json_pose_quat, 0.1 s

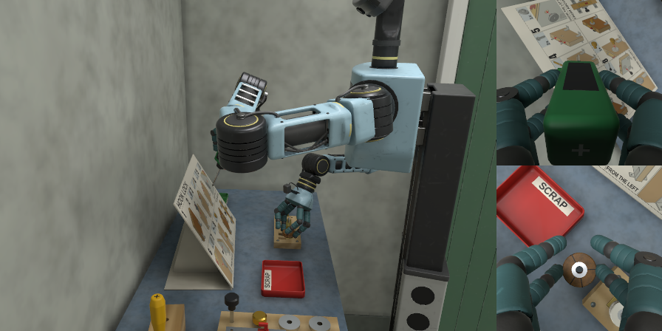R 283 -9 105, 28 46 -84, 86 -51 0, 23, tips 18 -20 130, 19 19 130, -19 25 131, -19 -26 131. L 452 59 360, 41 -29 -86, -81 31 -49, 35, tips 18 26 130, 19 -25 130, -19 -24 130, -19 24 130. Base. Camera 47 1083 706, 30 -89 -33, -95 -32 1
{"right": {"position": [0.283, -0.009, 0.105], "rotation": [0.138, -0.834, -0.474, -0.246], "gripper": 0.023, "thumb": [0.018, -0.020, 0.130], "index": [0.019, 0.019, 0.130], "middle": [-0.019, 0.025, 0.131], "ring": [-0.019, -0.026, 0.131]}, "left": {"position": [0.452, 0.059, 0.360], "rotation": [0.095, -0.534, 0.804, -0.242], "gripper": 0.035, "thumb": [0.018, 0.026, 0.130], "index": [0.019, -0.025, 0.130], "middle": [-0.019, -0.024, 0.130], "ring": [-0.019, 0.024, 0.130]}, "base": [0.000, 0.000, 0.000]}

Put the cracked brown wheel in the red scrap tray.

{"right": {"position": [0.274, 0.060, 0.092], "rotation": [0.160, -0.797, -0.533, -0.235], "thumb": [0.018, -0.021, 0.130], "middle": [-0.019, 0.020, 0.130], "ring": [-0.019, -0.019, 0.130]}, "left": {"position": [0.452, 0.059, 0.361], "rotation": [0.095, -0.534, 0.804, -0.243], "gripper": 0.020, "thumb": [0.018, 0.003, 0.123], "index": [0.024, 0.013, 0.111], "middle": [-0.013, 0.010, 0.114], "ring": [-0.013, -0.012, 0.112]}}
